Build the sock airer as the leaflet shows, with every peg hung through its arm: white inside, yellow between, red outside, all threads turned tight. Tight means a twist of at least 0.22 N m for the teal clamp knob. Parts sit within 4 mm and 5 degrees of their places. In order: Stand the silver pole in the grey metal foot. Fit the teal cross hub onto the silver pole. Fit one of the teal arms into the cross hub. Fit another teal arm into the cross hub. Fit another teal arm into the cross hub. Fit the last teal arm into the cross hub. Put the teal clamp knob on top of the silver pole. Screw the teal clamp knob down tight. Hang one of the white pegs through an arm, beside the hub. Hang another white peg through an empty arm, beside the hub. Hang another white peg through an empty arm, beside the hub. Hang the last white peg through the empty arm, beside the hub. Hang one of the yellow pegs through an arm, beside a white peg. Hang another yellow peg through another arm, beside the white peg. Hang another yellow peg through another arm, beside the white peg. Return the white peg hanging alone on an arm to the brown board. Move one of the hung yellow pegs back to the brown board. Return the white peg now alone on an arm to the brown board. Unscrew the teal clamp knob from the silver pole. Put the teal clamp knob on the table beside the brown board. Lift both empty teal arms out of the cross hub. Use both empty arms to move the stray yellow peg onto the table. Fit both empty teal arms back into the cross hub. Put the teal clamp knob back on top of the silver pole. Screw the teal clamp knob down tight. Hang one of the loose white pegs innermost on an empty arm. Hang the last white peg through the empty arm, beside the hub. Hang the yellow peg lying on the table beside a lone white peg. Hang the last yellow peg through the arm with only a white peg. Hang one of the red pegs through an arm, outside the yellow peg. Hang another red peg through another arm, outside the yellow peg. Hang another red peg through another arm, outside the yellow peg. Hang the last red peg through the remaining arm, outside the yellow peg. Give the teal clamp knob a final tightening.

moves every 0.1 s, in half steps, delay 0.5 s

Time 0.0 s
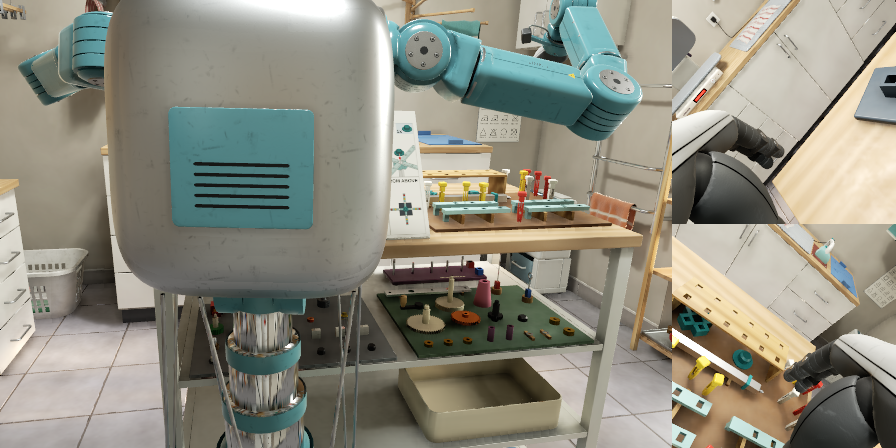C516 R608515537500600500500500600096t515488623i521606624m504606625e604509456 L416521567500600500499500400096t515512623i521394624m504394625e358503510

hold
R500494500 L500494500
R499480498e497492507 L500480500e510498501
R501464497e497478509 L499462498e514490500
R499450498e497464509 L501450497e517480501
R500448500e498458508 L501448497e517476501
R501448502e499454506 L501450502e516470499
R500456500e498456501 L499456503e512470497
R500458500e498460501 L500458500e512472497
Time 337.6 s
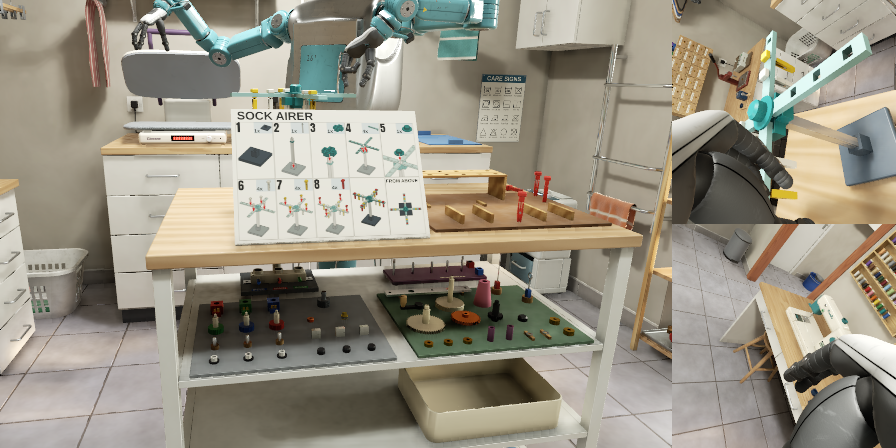C516 R335477729500600500441500419096t515488623i521606624m504606625e385477786 L508501597487595470590499455018t515476624i515430625m507457575e599454629

L410506585494454502500e330468458
L420512585494458502500
L435516582496462501500
L450516572498468501500
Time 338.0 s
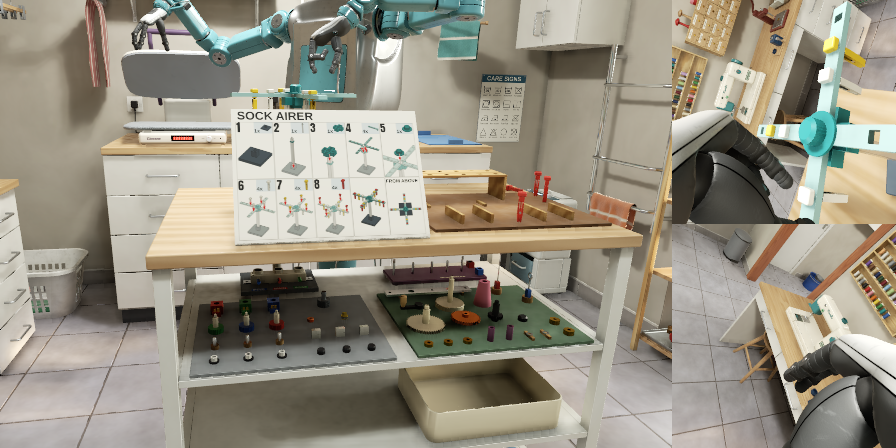C516 R335477729500600500441500419096t515488623i521606624m504606625e385476786 L487494609497593463599499490018t515476624i515430625m507457575e584448619

L464516561498476501500
L476514547497484499500
L483510533497490499500
L491506518500494500500
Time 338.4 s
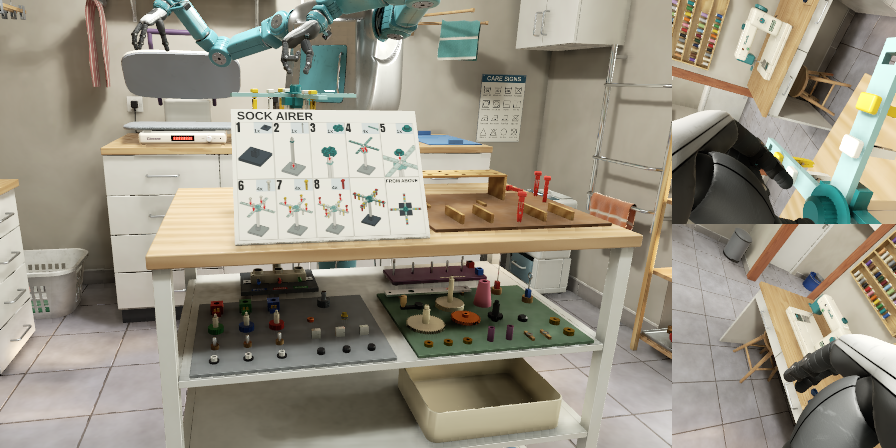C516 R335477729500600500441500419096t515488623i521606624m504606625e384477786 L469495625509591460598499522018t515476624i515430625m507457575e550442610

hold
hold
L500500500
hold
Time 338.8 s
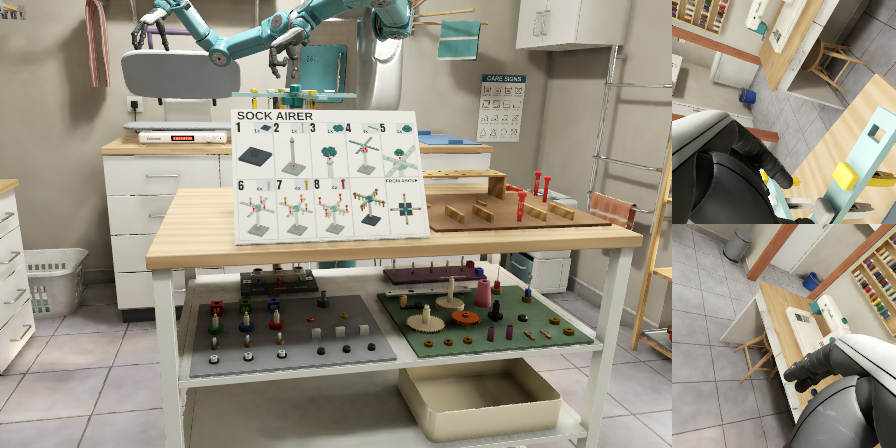C516 R335477729500600500441500419096t515488623i521606624m504606625e384477786 L461499639517591461592500540018t515476624i515430625m507457575e525442614

L498502501
L496510508
L490518514
L488528515e473510511
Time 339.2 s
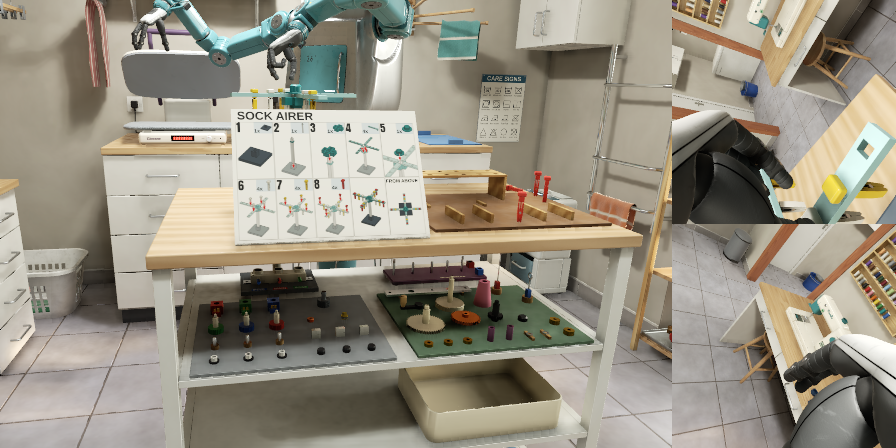C516 R335477729500600500441500419096t515488623i521606624m504606625e384477786 L460499641518591461591500542018t515476624i515430625m507457575e521442615

L491536511
L496532508
L499524503
L500512500
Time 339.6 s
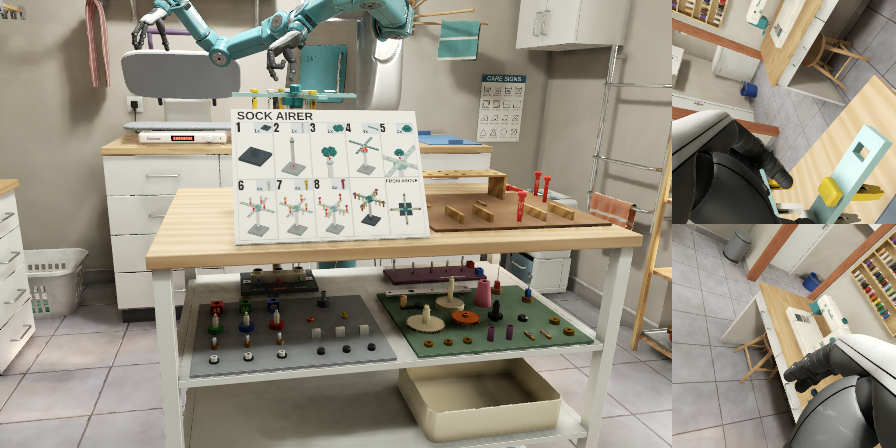C516 R335477729500600500441500419096t515488623i521606624m504606625e384477786 L459501642518591462591500542018t515476624i515430625m507457575e520443615

hold
hold
L500500500t500496500i500504500
hold
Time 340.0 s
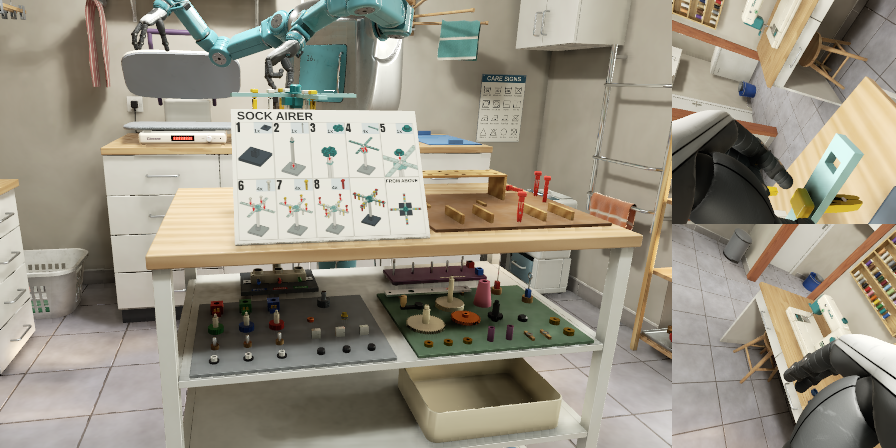C516 R335477729500600500441500419096t515488623i521606624m504606625e385477786 L458507644518591461591500542018t515476624i515430625m507457575e516446617

Lt500496500i500505500
Lt500496500i500505500
Li500505500
Lt500497500i500505500
Lt500497500i500505500
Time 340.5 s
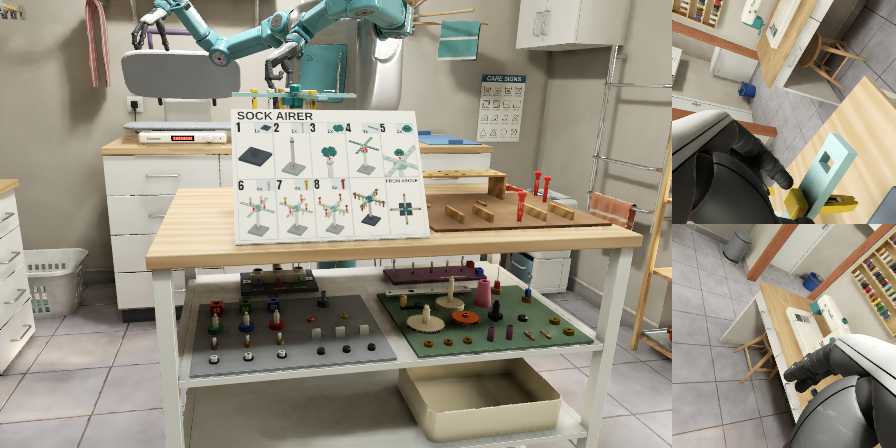C516 R335477729500600500441500419096t515488623i521606624m504606625e385477786 L458508644518591461591500542015t515475624i515431625m507457575e515447617

Lt500499500i500502500
Lt500495499i501505498m500500498
Lt501491498i502509497m500500497
Lt501490497i502509497
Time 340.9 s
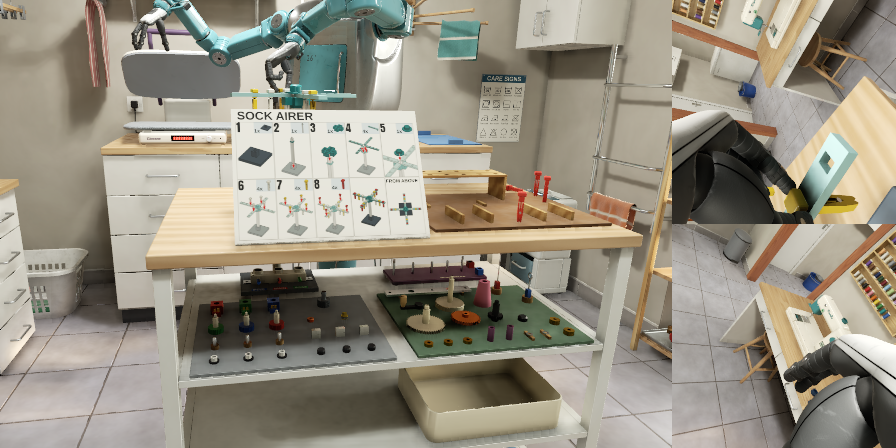C516 R335477729500600500441500419096t515488623i521606624m504606625e385477786 L458508644518591461591500542009t515470624i515437626m507457575e515447617

Lt501489497i501510497m500500497
Lm500500497
Lm500500497
Lm500500497
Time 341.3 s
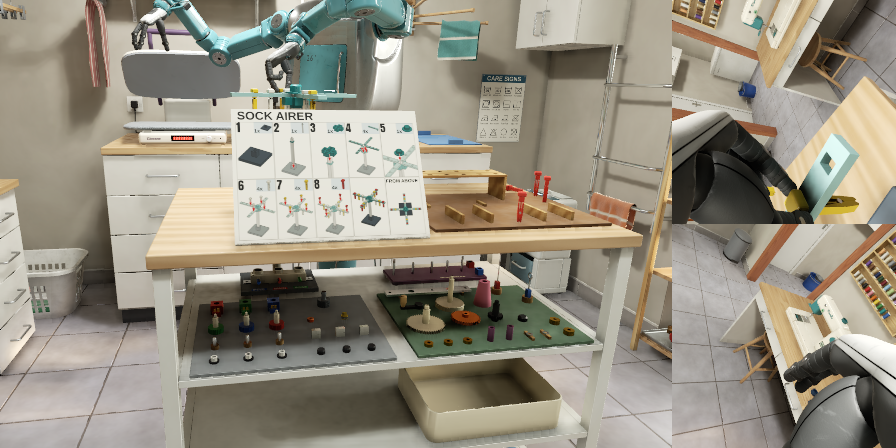C516 R335477729500600500441500419096t515488623i521606624m504606625e385477786 L458508644518591461591500542007t515470624i516439625m507457574e515447617

L500498500
L500484500m500500497
L500466500
L500448500m500500497
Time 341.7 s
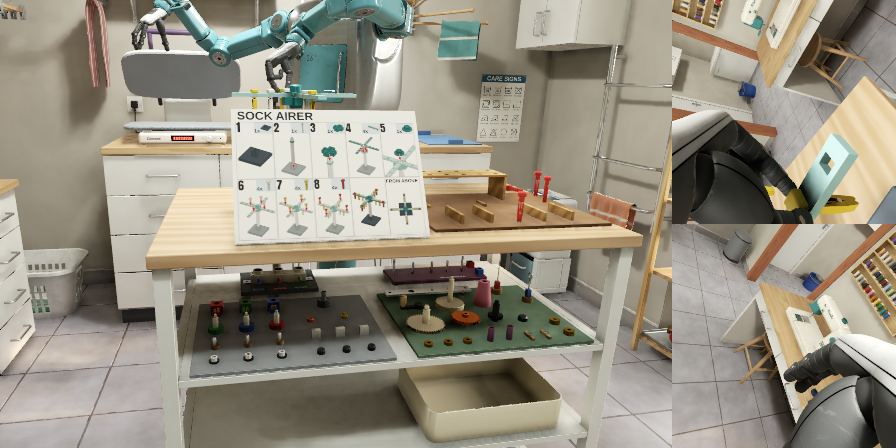C516 R335477729500600500441500419096t515488623i521606624m504606625e385477786 L458508644518591461591500542006t515469624i515439625m507456570e515447617

L500436500
L500430500m500499497
L501428497499496498500e509454506
L509430477499480498500e514442510
L519434456500460500500e526422514
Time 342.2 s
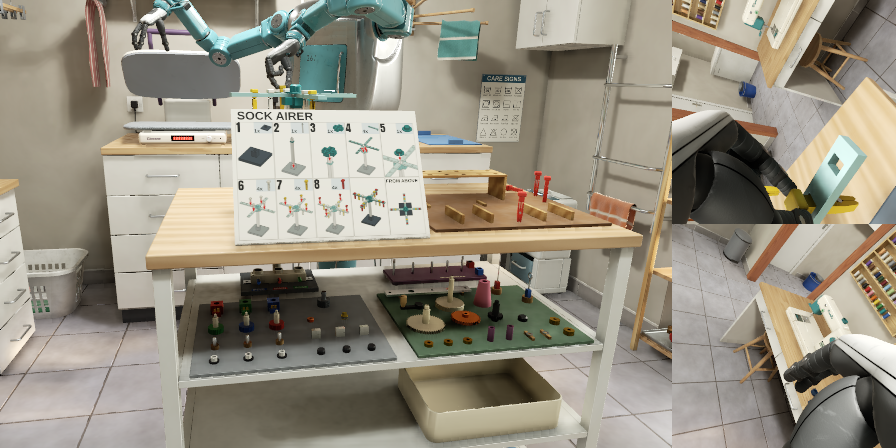C516 R335477729500600500441500419096t515488623i521606624m504606625e385477786 L458505644518591461591500542006t515469624i515439625m507456566e516445616

L538446434500444500500e539412519
L559460419500434500500e551416522
L580482418500434500500e562444509
L595504422500440500500e568470498
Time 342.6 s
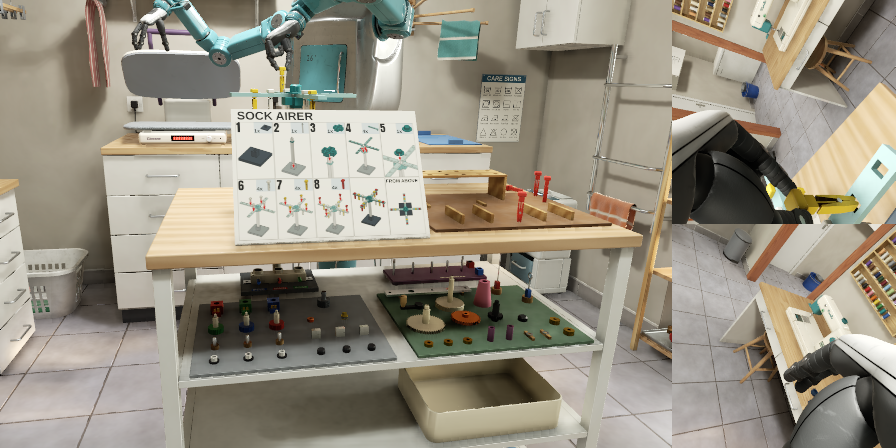C516 R335477729500600500441500419096t515488623i521606624m504606625e385477786 L458491644518590461590500543007t515469624i515439625m507455563e518437617

L603526431500452500500e575488490
L607538440500460500500e581506484
L609544447500466500500e583526480
L608548449499468498500e586536481
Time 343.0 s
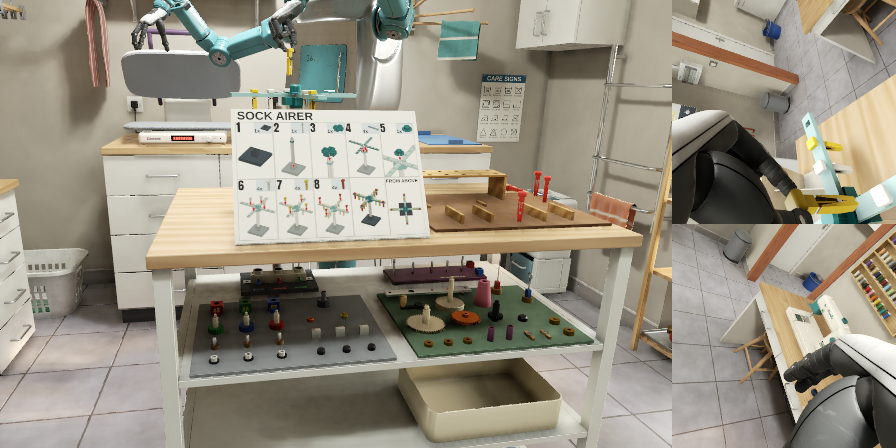C516 R335477729500600500441500419096t515488623i521606624m504606625e385477786 L466479632531590471569500573007t515469624i515439625m507455563e526421621

L608550449499470498500e589542486
L606550450500470500500e595546491
L608548452500470500500e595554499
L608550452501470497500e594560504
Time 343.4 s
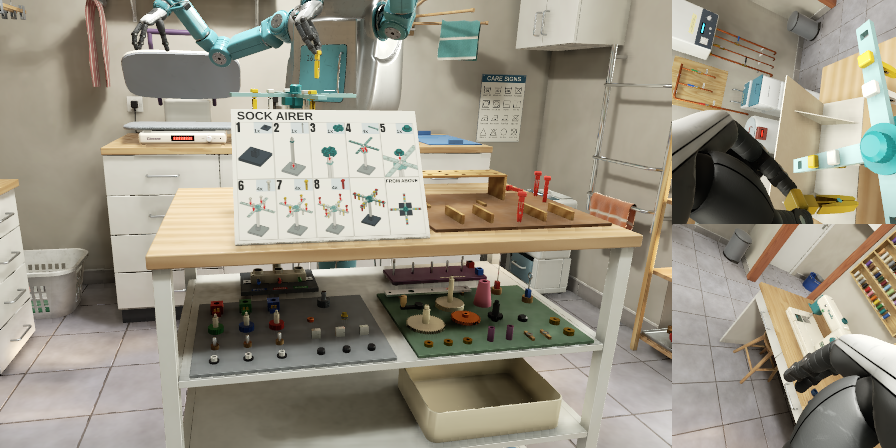C516 R335477729500600500441500419096t515488623i521606624m504606625e385477786 L487483617539591485537500593007t515469624i515439625m507455563e542417619

L608556457501470497500e593562513
L606562465500472500500
L602572480500476500500e587576529
L597580493499480498500e580582533
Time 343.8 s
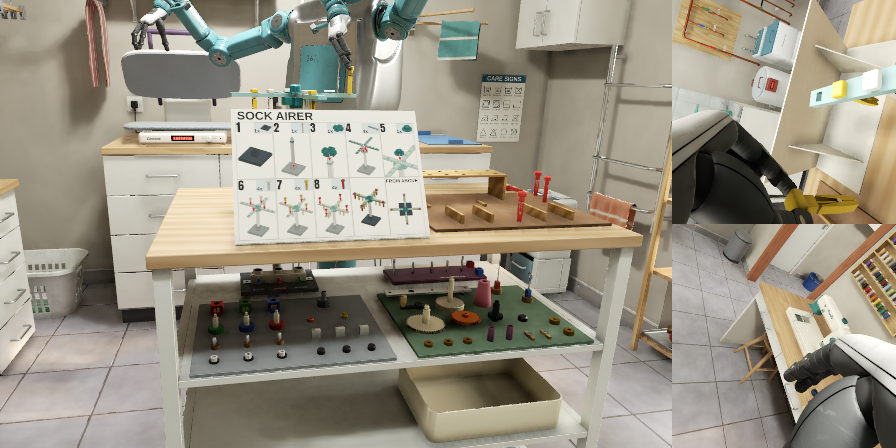C516 R335477729500600500441500419096t515488623i521606624m504606625e385477786 L510493607541591494515500599007t515469624i515439625m507455563e561426616

L589588510497486499500e569576538
L579592524497490499500e559560545
Re500500500 L565590536e544548538
L551584540500498500500e532530529
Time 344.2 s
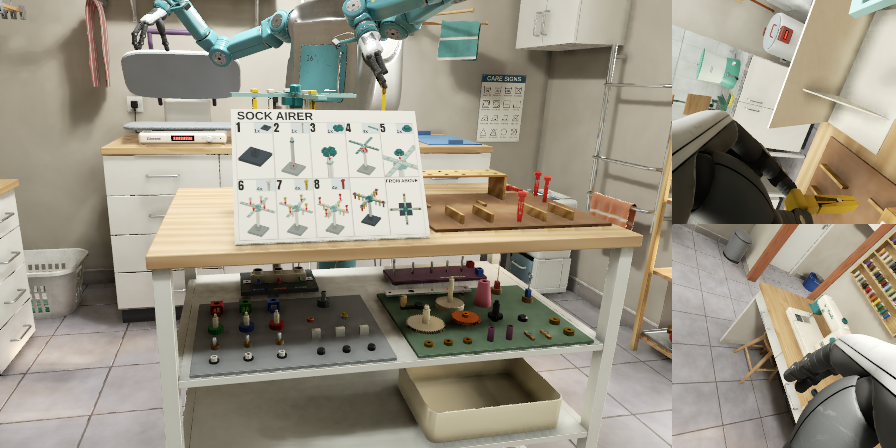C516 R335477729500600500441500419096t515488623i521606624m504606625e385477786 L533505598541591504494499600007t515469624i515439625m507455563e581439619

L540570538e517518518
L530558530e508514512
L519540521e507510507
L514526514
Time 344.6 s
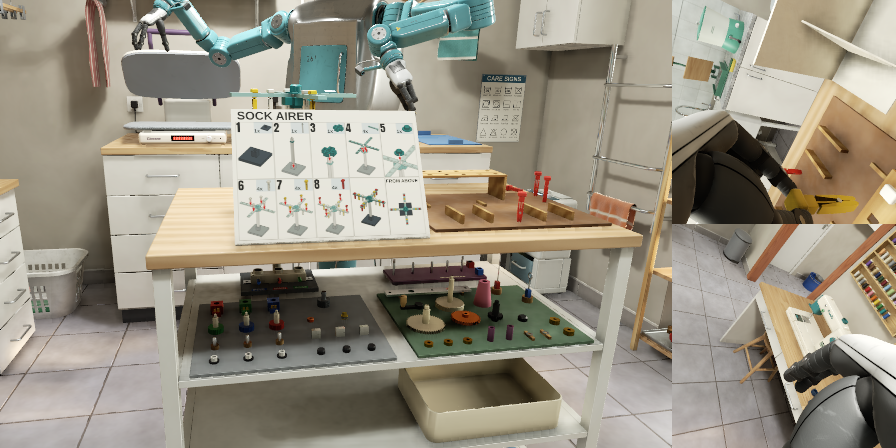C516 R335477729500600500441500419096t515488623i521606624m504606625e384477786 L552523600541591508482500598007t515469624i515439625m507455563e596455627

L507512507
hold
hold
L497508499
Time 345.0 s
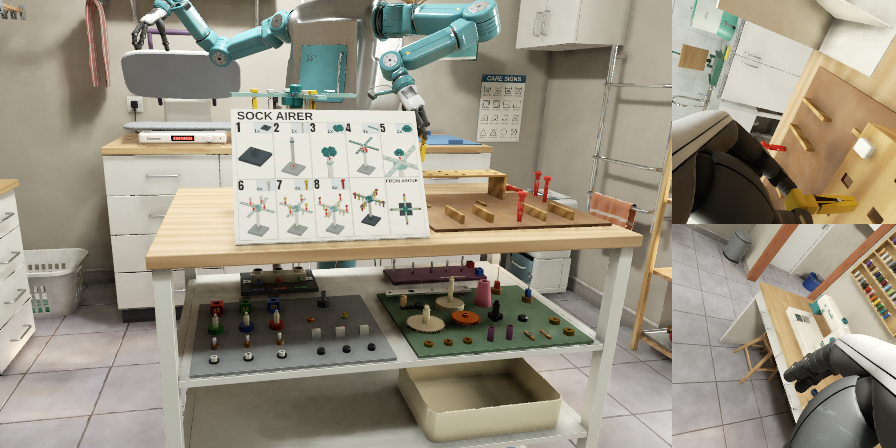C516 R335477729500600500441500419096t515488623i521606624m504606625e385477786 L561538608541591508481500598007t515469624i515439625m507455563e601460631

L497516499
L497516499
L498512501
L500508500
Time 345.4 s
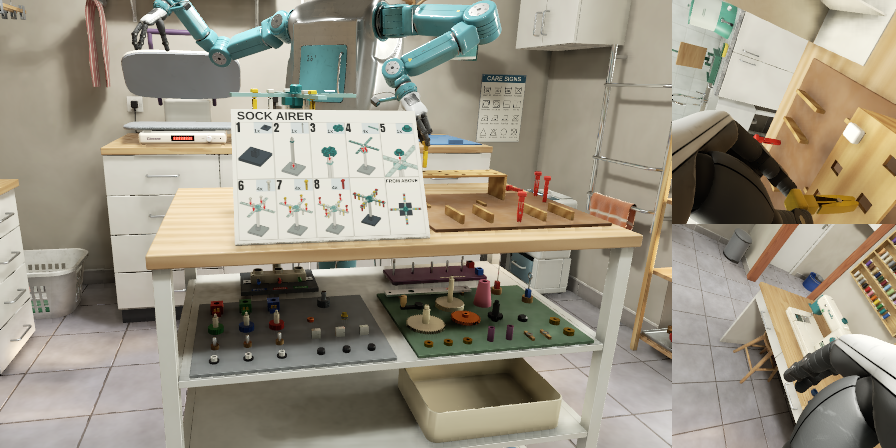C516 R335477729500600500441500419096t515488623i521606624m504606625e385477786 L563542609541591508481500598007t515469624i515439625m507455563e601460632

L500508500
hold
L500502500
hold
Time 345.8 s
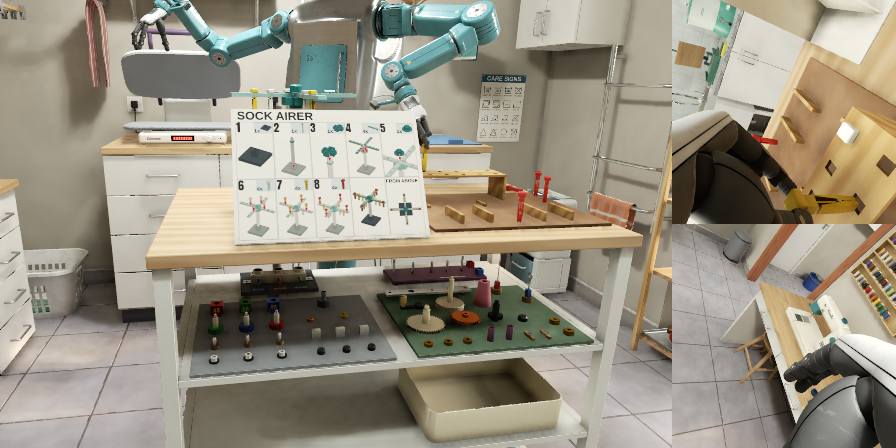C516 R335477729500600500441500419096t515488623i521606624m504606625e385477786 L562544609541591508481499598007t515469624i515439625m507455563e600461630

hold
L500512500
L500526500
L500540500
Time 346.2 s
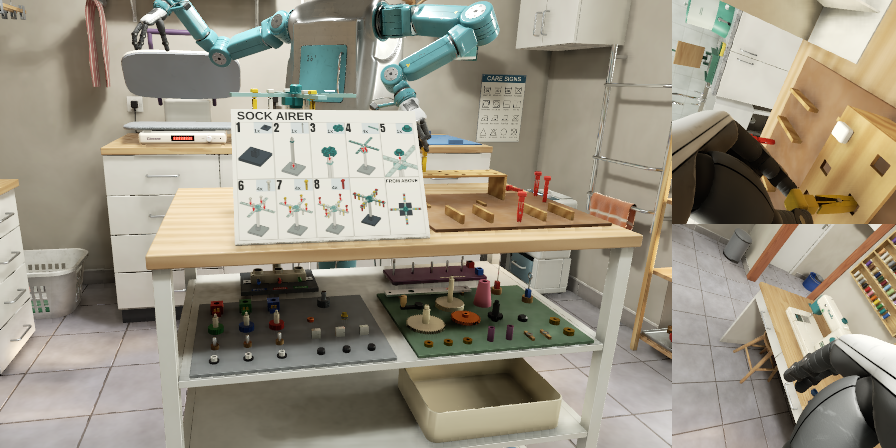C516 R335477729500600500441500419096t515488623i521606624m504606625e385477786 L562546609541591508481500598007t515469624i515439625m507455563e599462630

L500546500
L498546501e483524489
L498540501
L501530502
L500518500
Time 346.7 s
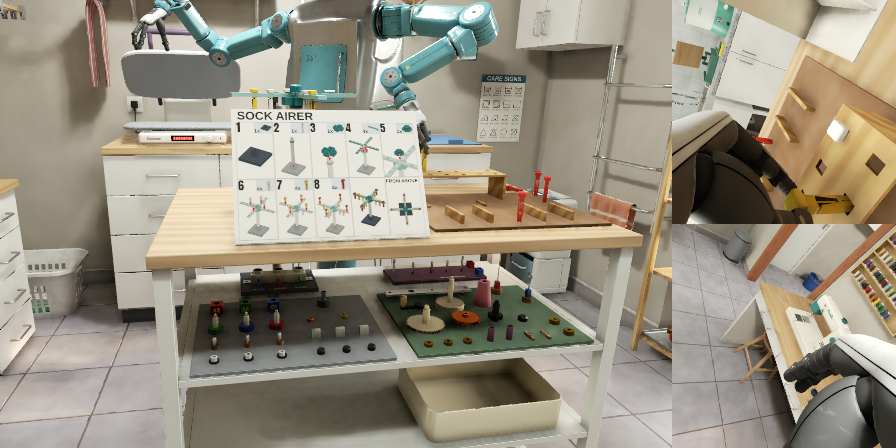C516 R335477729500600500441500419096t515488623i521606624m504606625e385477786 L562548609541591508481500598007t515469624i515439625m507455563e598462628

L500508500
hold
L500502500
hold
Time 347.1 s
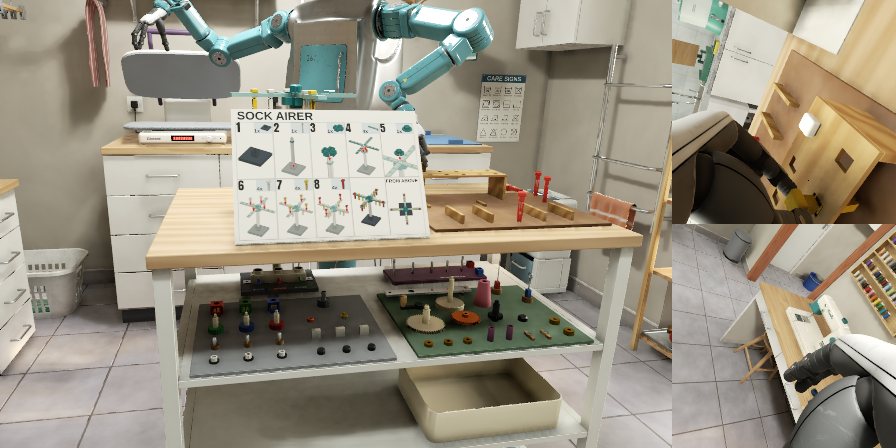C516 R335477729500600500441500419096t515488623i521606624m504606625e385477786 L562558610541591509481499598007t515469624i515439625m507455563e594467626

hold
Lt500495499i501505499
Lt501500500i500501500
Lt500501500i500499500
Lt500501500i500498500
Lt500501500i500497500
Lt500502500i500496500
Lt500506499i500491500m500501504
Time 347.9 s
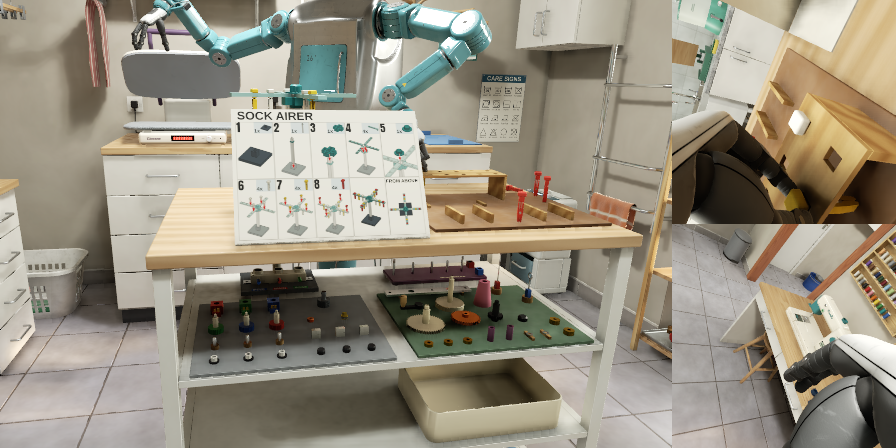C516 R335477729500600500441500419096t515488623i521606624m504606625e385477786 L562560610541591508481500598007t515469624i515439625m507455563e592468625

Lt500505500i500490501
Lt500503500i500490501m499501508
Li500492500
Li500494500m500500506
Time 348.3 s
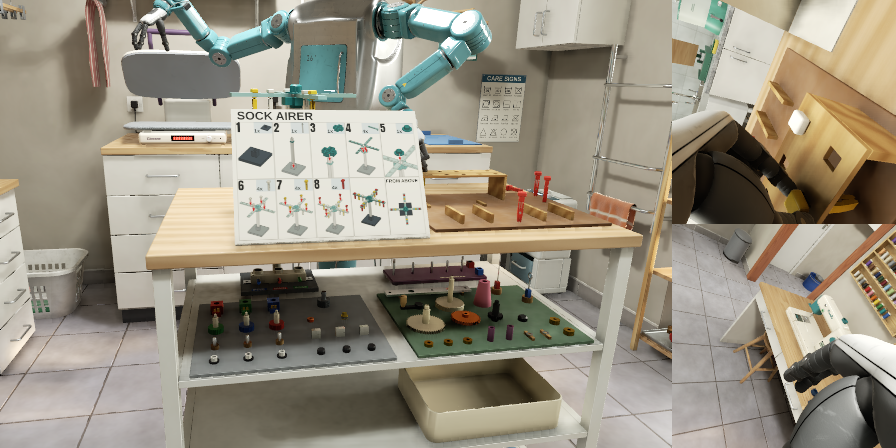C516 R335477729500600500441500419096t515488623i521606624m504606625e385477786 L562560610541591508481500598010t515472625i515438625m507455563e592468625

Lm500500502
Li499498501m500500502
Lm500500502
Li499500501
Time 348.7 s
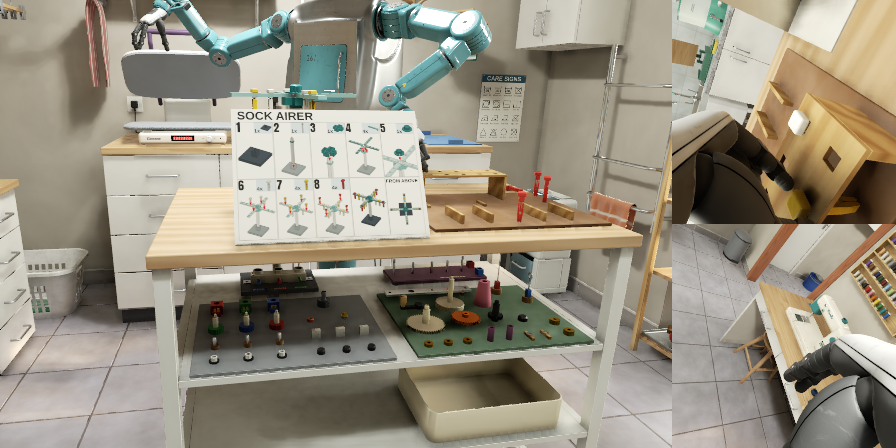C516 R335477729500600500441500419096t515488623i521606624m504606625e385477786 L562560610541591508481500598018t515477624i515431625m507457567e592468625

L500498500
L500486500i500501500
L498466497i500503500
L488442489i501503500
L478422478
L467410462i500502500
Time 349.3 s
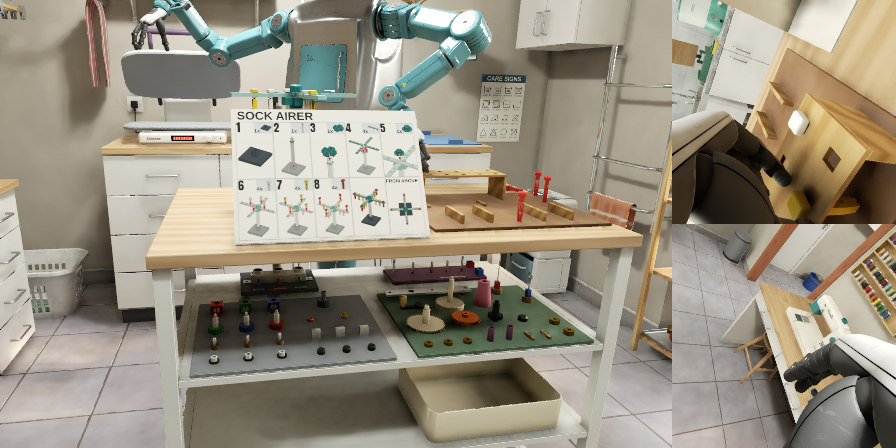C516 R335477729500600500441500419096t515488623i521606624m504606625e385477786 L562560610541591508481500598020t515477624i515427626m506457574e592468625

L458406448
L446406447501504502500
L435408457499508503500
L424410469499514503500e463474470
